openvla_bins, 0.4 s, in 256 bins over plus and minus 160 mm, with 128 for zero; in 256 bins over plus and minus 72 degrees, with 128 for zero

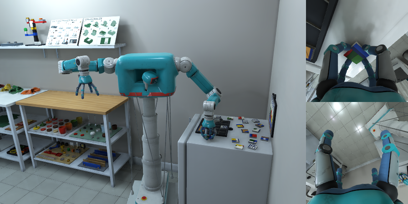R -431 -52 1569, 4 95 31, 99 0 -15, 126, tips 0 -73 123, 72 0 123, 0 72 123, -72 0 123. L 367 231 1587, 4 95 30, 84 12 -52, 40, tips 0 25 123, 27 0 123, 0 -28 123, -26 0 123. Base. Camera 756, -4 -95 -31

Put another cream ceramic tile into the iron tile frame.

128 128 128 128 128 128 255 128 128 128 128 128 128 128 128 128 128 128 128 140 108 160 130 179 145 50 128 128 128 128 128 128 128 128 128 128 128 128 128 128 128
